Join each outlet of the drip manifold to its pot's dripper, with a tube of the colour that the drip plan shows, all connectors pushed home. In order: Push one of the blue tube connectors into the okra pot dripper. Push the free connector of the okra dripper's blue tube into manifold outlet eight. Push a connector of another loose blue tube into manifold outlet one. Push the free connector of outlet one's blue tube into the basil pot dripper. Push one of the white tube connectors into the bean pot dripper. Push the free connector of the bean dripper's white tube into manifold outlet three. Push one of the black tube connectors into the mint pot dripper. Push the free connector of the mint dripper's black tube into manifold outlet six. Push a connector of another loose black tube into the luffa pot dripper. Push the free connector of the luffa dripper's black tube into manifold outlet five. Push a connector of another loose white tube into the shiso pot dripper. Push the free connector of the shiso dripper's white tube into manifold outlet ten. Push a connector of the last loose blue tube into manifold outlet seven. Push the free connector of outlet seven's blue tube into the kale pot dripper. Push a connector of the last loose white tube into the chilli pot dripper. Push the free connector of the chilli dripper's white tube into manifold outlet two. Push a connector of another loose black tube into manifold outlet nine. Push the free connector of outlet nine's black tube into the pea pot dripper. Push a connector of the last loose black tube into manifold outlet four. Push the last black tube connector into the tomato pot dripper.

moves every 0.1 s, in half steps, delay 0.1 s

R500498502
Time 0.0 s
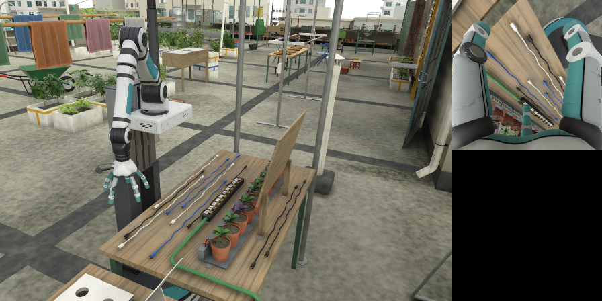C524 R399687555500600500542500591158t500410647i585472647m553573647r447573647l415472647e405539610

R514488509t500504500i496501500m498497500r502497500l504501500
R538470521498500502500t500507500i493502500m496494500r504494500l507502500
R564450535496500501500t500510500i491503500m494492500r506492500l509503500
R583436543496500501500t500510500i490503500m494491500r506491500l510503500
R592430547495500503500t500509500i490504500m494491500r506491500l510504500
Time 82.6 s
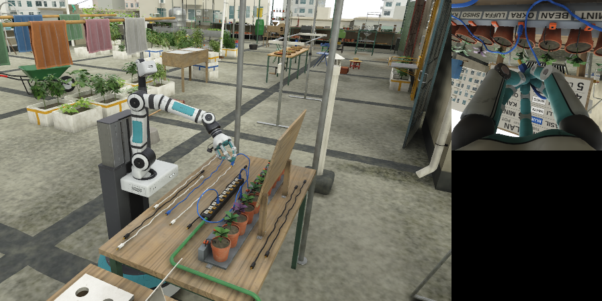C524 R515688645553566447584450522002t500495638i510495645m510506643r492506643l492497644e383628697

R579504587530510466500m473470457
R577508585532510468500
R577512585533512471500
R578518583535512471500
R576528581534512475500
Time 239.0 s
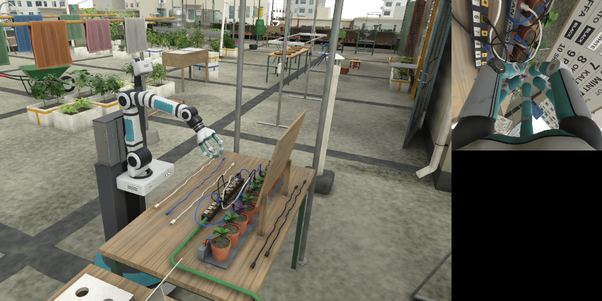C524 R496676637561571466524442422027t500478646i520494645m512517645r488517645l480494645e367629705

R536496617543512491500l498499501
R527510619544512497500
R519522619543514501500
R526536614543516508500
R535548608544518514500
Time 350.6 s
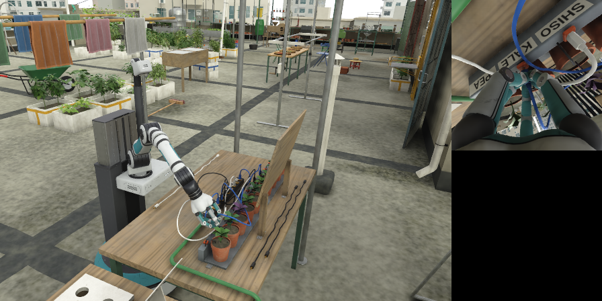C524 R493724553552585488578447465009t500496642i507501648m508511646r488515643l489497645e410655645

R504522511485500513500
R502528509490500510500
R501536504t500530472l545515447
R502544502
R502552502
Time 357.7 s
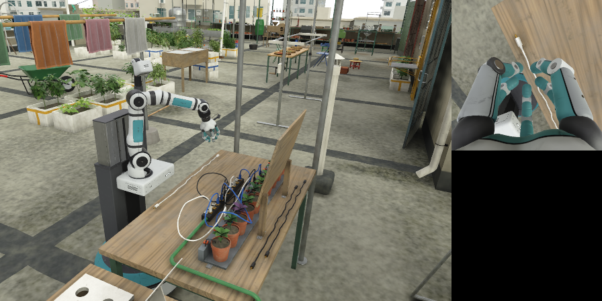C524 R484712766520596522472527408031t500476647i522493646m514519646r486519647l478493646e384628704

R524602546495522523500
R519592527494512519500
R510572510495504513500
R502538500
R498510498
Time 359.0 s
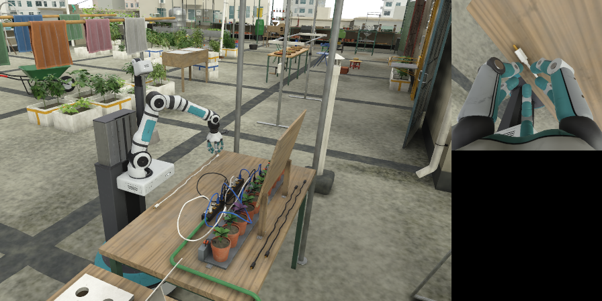C524 R488733773506599515459516410031t500476647i522493646m514519646r486519647l478493646e402633715

R498498498
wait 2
R507512514
R514528528
R516530530
R511524525
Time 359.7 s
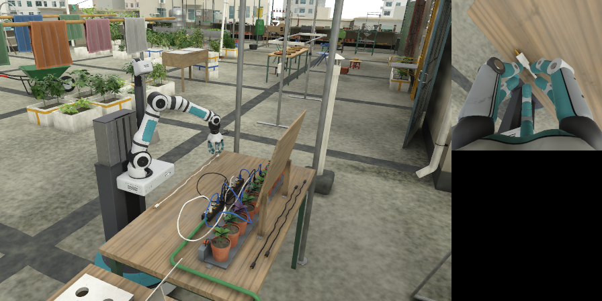C524 R490737776506599515459516410031t500476647i522493646m514519646r486519647l478493646e405635717

R505520513
R501520506
R500520502
R498518500
R498510498
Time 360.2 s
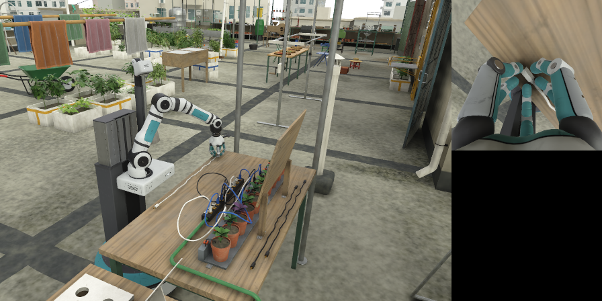C524 R491744780506599515459516410031t500476647i522493646m514519646r486519647l478493646e410637721

hold
hold
hold
hold
R498504500
Ri499500500m500500501r501500500l501500500
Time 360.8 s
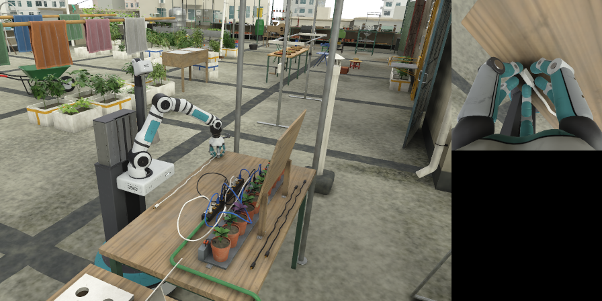C524 R491744779506599515459516410031t500476647i522493646m513518646r486518646l478493646e410637721

R498506500i496501500m498497500r503497500l504501500
hold
Ri496502500m498497500r502497500l504501500
Ri495502500m501501501r499501501l504501500
Rl504501500
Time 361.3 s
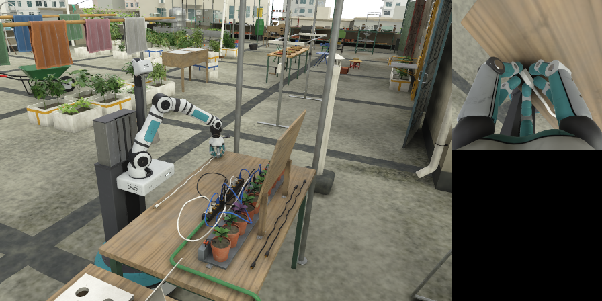C524 R491744779507599515459516410027t500475647i518494647m512516646r488516646l482494646e410637721

R498504500i495501500l504501500
Ri495501500l505502500
Ri495501500l505502500
Ri500500499l505502500
Rt500503499i495501497m498498499r502497499l504501498
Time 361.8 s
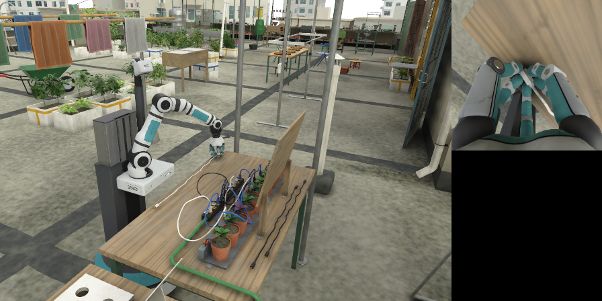C524 R492744780507599515459516410027t500476647i514496648m512516646r488516646l487496648e410637721

Rm498497499l504501497
R498504498502500498500t500503499l503501497
R497500495510500494500
R495496495521500490500i496501498
R495496495525500489500
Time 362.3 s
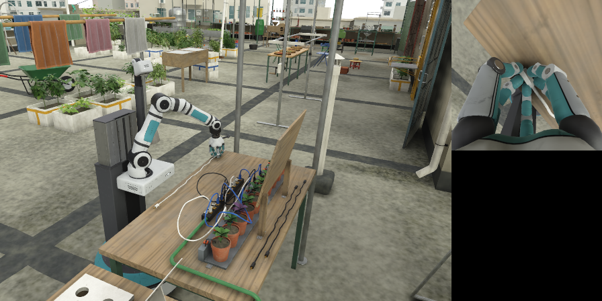C524 R491744779509598520459522411025t500477647i514495647m512516646r489515646l487496647e409637720

R497496493523500489500i496502498
R499496496516500493500
hold
Rm497498498r502498498
hold
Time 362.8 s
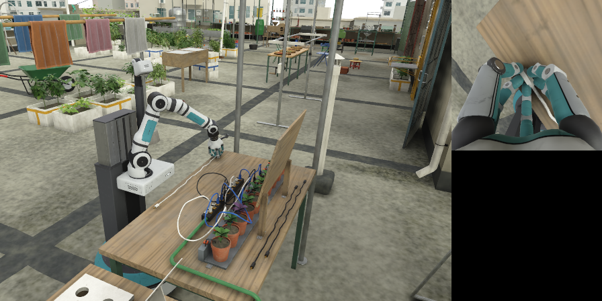C524 R491743779515593534461537416025t500477647i514496647m512516646r488515646l487496646e405634715

Rt500506497i492503496m494494496r506494496l507502496
Rt500518490i475508483m485480485r516480484l524507483
Rt500530479i461512463m476468466r524467466l538512464
Rt500532474i457514449m474464455r527464454l543515450
Rt500525479i457515449r526467456
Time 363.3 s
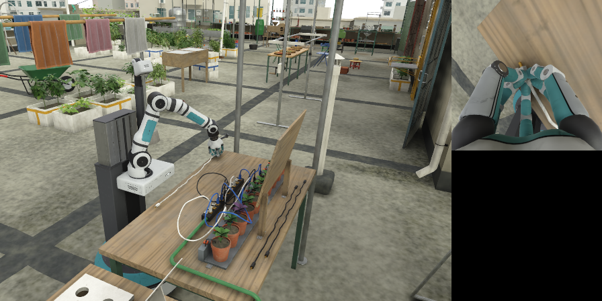C524 R491743779515593534461537416008t500491639i510495645m509509643r491509643l490495645e404634715

Rt500522482m474468458
R497502497r526468457
R497492497
R497476497
R498452500
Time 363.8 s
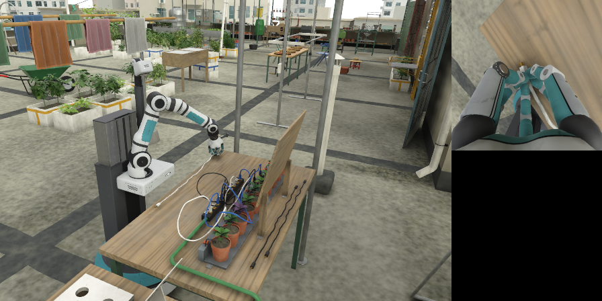C524 R491741779515593534461537416005t500493638i510496645m509508642r491508642l490496644e404634715

R498440500
R498458500
R498484498
hold
hold
R503470495500496492500
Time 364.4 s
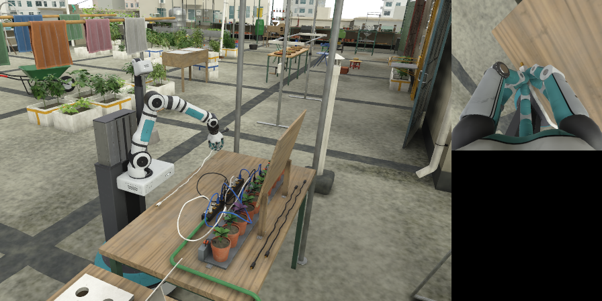C524 R491732779515593533461537416005t500493638i510495645m509508642r491508642l490496644e400632713

R510440492500490484500
R520418484495478476500
R530412478486464470500
R543412471481458467500
R555416463476460468500
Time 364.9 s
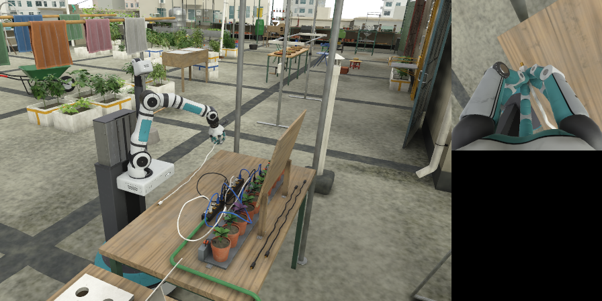C524 R497714775527591532487536408005t500493638i510495645m509508642r491508642l490496644e393630709

R565422455472462469500
R574430453470462471500
R582440446467462472500
R589448442462464475500
R594458439460466479500
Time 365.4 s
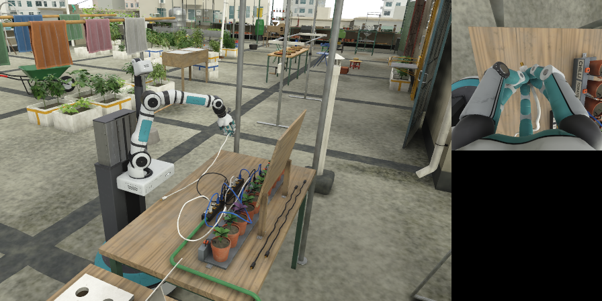C524 R515697764540589521525512404005t500493638i510496645m509508642r491508642l490496644e397631709

R595468439459466483500
R596478437456466484500
R598484438456468488500
R598494438455470490500
R598506438454470494500
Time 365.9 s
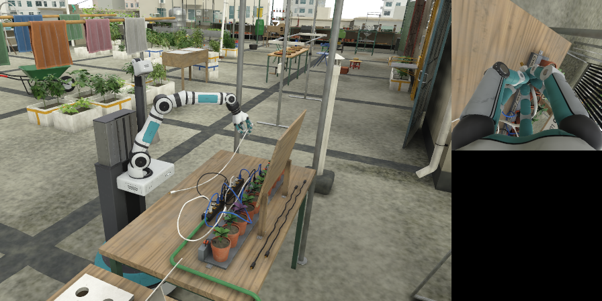C524 R545689745550586499555467423005t500493638i510496645m509508642r491508642l490496644e419640714

R595516439451470497500
R593530441453472500500
R583552449458474503500
R568570460464478506500
R541576474479488503500
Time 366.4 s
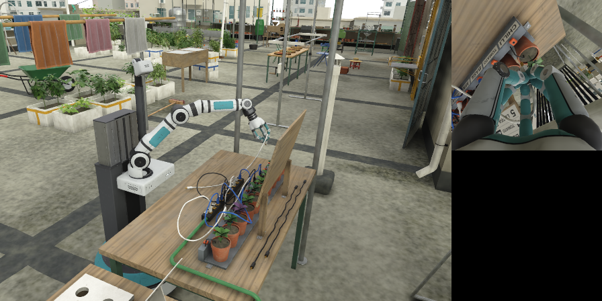C524 R570699729552582478572444460005t500493638i510496645m509508642r491508642l490496644e441658717

R517572489
R503560497
R500550498500500500500
R498528498
hold
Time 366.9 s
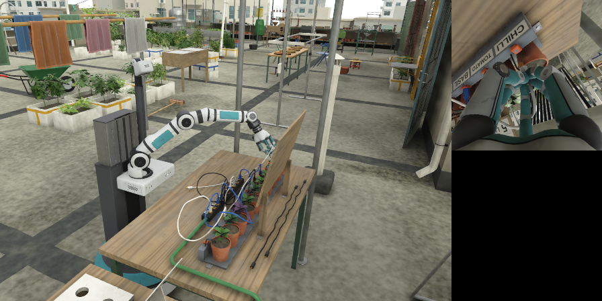C524 R575715727552582475574442466005t500493638i510496645m509508642r491508642l490496644e443661717

R496496499
hold
hold
hold
hold
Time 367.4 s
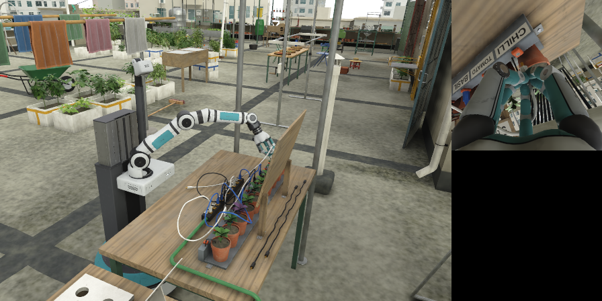C524 R575716727552582475574442466005t500493638i510496645m509508642r491508642l490496644e443661717

hold
R498508500
R498520500500502502500
R498522500
R498516500500500502500
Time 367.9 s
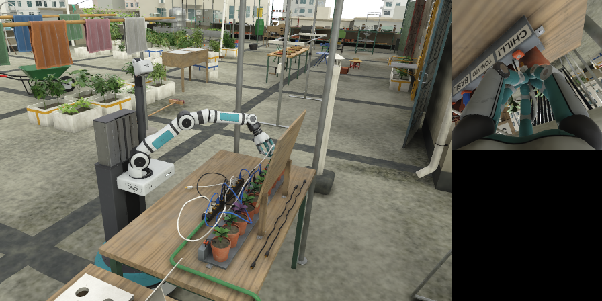C524 R575719727551582474574443465005t500493638i510496645m509508642r491508642l491496644e444662717

R496514499
R498514500
R500514498
R500516498
R500516498
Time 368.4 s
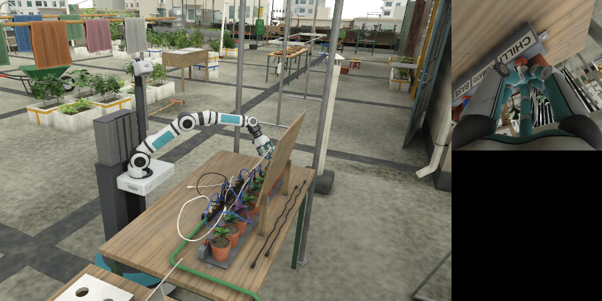C524 R575722727551582474575443466005t500493638i510496645m509508642r491508642l491496644e445663717

hold
hold
R502518498
R503526497
R505534497
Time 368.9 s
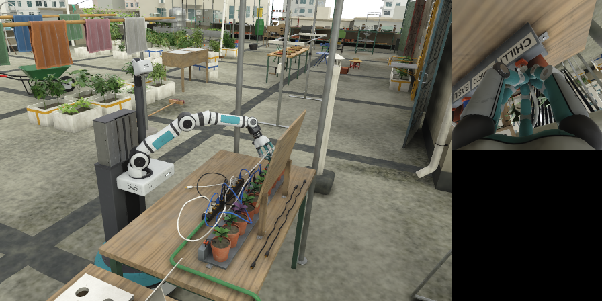C524 R575724727551582474574443466005t500494637i510496645m509508642r491508643l490496644e445664718

R505542495
R507550495
R510550494
hold
R511550494
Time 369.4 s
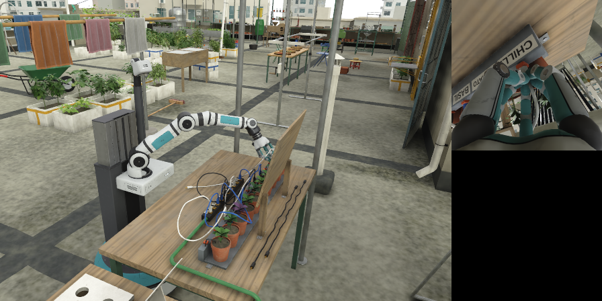C524 R575725727552581474574442466005t500494637i510496645m509509642r491508642l490497644e446664718

hold
hold
R507532495
R502518498t500518485i457515451m474469459r526469459l542514452
R500512500t500511492i467512467m480476473r520476473l533511468
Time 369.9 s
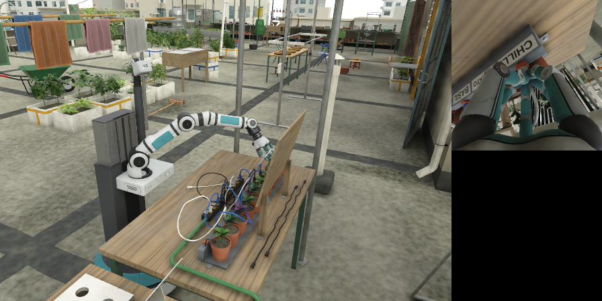C524 R575725727551582474574443466005t500494637i510496645m509508642r491508642l490496644e445664718

R498508500t500494503i492504491m493495494r507495494l508503492
R498504500t500481508i513497501m505512503r495512503l487496501
R496500499t500478509i517496502m507515504r493515504l483496502
R491488502i518496503m508516505r492516505l481495503
R484468507t500493503i510497502m505509503l489497503
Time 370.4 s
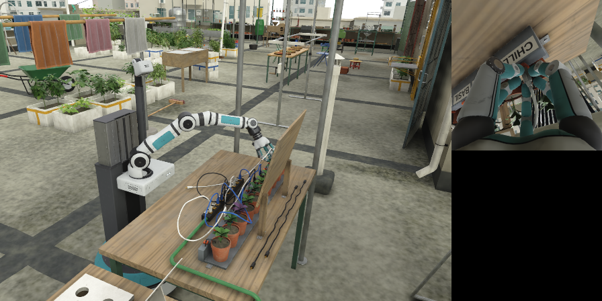C524 R575725727550582474575443466034t500473646i523493646m515520646r487519645l477492646e445663718

R474452508i503499501m502502501r494508503l497499501
R464446515t500501500i499500500m500499500
R459434520m499498500r499502501
R454428523r501498500
R452428522r502496499l501500500
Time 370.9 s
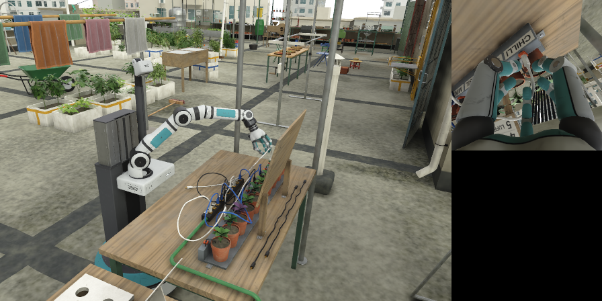C524 R567711731551582474575443466042t500473647i526492647m516522647r481527648l474491647e438656718

R457434517
R475460511r502497499
R491486504
hold
hold
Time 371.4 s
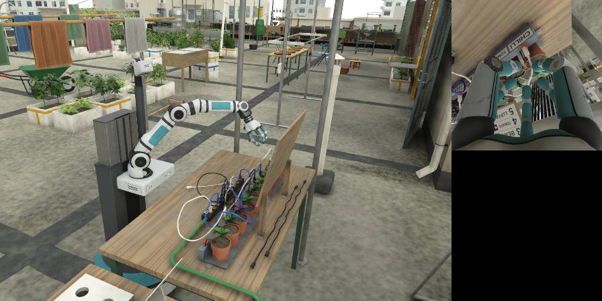C524 R560701735551582474575443466039t500473647i526492647m516522647r484522647l474491647e432650718

R476478505500496500500t500502500i498500500m499498500r501498500l501501500
R452456514498490500500t500501499m499498499r501498499
R427436516498482502500t500510496i487504494m492488494r508488494l513504494
R411430511495476505500t500501500i499501500m499499500r501499500l501500500
R402430499492474507500t500502499i495502498m497496498r503496498l505501498
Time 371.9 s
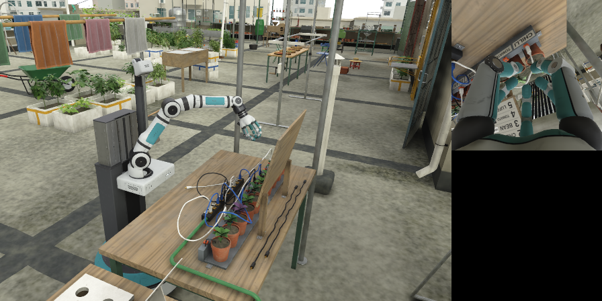C524 R547689738553582478579443477024t500479644i519494644m511515644r488515644l481494644e418640715

R398436488492474508500t500511495i484505492m491487492r510487492l515505492
R397446475494476509500t500499501i500500501m500500501r500500501l499500501
R395454464494478509500t500507497i491503495m494492495r506492495l509503495
R395464454492480508500t500493504i511497505m507509505r493509505l490497505
R398472444492480508500m505508504l492498504
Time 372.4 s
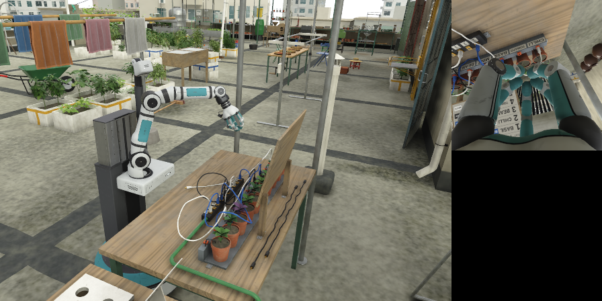C524 R522676732552584484585447497013t500482643i513496642m508510642r492511642l486495642e397631707

R399482437492484508500t500494503l491497505
R403492429492486508500
R415504424493488511500r499502501
R429516415493490515500i501500501
R451530405490492518500
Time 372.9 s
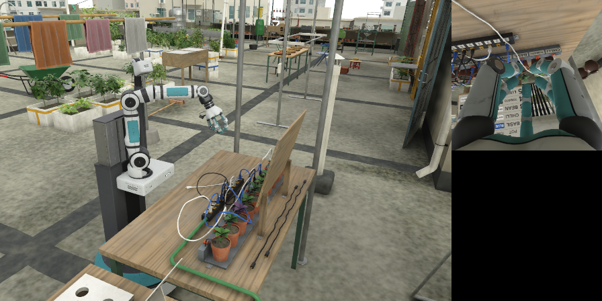C524 R497674714547587485588454513031t500477646i522493646m513519647r486519646l478493646e371628698

R469544399491494521500
R473552400493496521500
R466558404495500521500
R454564414499500524500
R448572423501500525500
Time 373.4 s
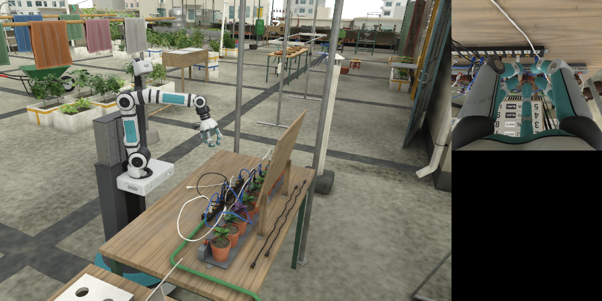C524 R487688688531593482594473519031t500477646i523493647m513519647r486519646l478493647e365629700

R441576436501498525500
R434580446503498525500
R429582462506496526500
R428584472508494526500
R441592479510492529500
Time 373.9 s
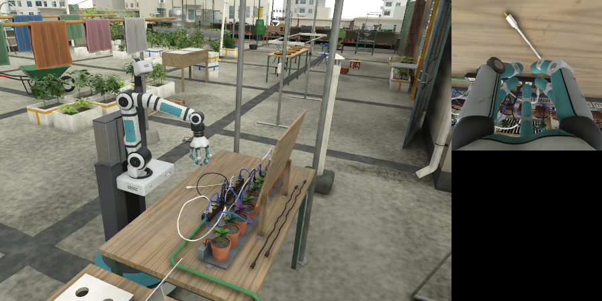C524 R469710673508599487597495522031t500477646i523493647m513519647r486519646l478493647e366629702

R459596483511492531500
R480588487510496529500
R496572491507500522500
R501540494505500513500
R500512498
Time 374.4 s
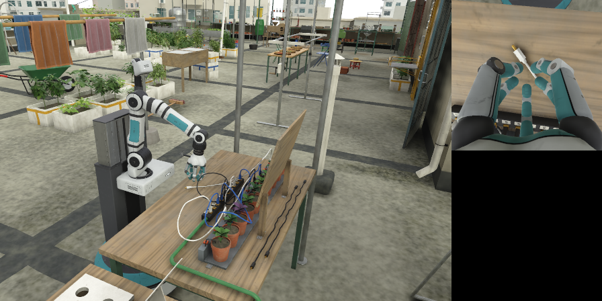C524 R461733670484599495595516526031t500477646i523493647m513519647r486519646l478493647e381628699

hold
hold
R481514494
R465528490
R463528490
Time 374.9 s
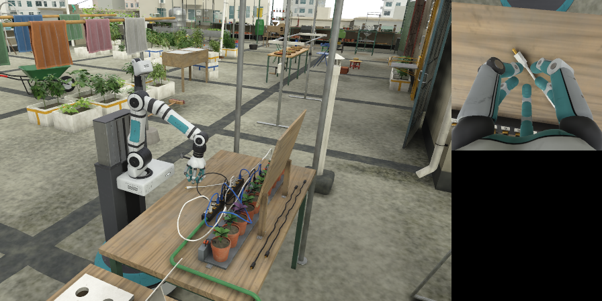C524 R459736669484599496595517527031t500477646i523493647m513519647r486519646l478493647e383628698

R471524492
R481522494
R491520496
R495520497
R498520500
